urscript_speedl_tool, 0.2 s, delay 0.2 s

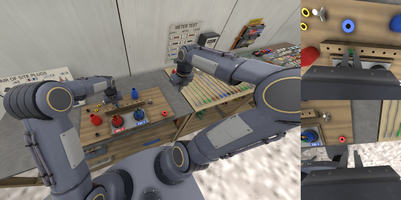R 159 428 404, 0 100 0, 94 0 34, 17. L -238 589 412, 0 100 0, 94 0 34, 11. Base. Camera 677, 0 78 62, 100 0 0

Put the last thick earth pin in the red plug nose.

speedl(in_tool([0.002, 0.000, 0.001, 0.00, 0.00, 0.00]), a=5) # right
rq_move(216) # right
speedl(in_tool([-0.001, -0.001, -0.140, 0.00, 0.00, 0.00]), a=5) # left
rq_move(255) # left
set_base([0.000, 0.000, 0.00])
